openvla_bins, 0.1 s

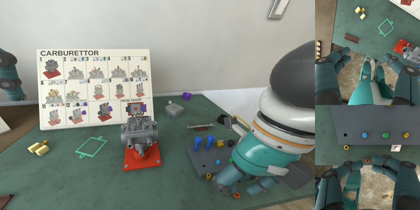R 168 174 221, 0 88 48, 98 -9 18, 17, tips 0 -17 130, 12 16 131, -12 17 130. L -271 -10 146, 0 87 48, 88 -23 42, 80, tips 0 49 146, 12 -48 146, -12 -48 146. Base. Head -9 29. Camera 282, 0 -88 -48

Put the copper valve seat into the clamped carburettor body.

128 129 129 128 128 128 34 128 128 128 128 128 128 128 128 128 128 128 128 128 128 128 163 128 128 128 128 128 128 128 128 128 128 128 128 128 128
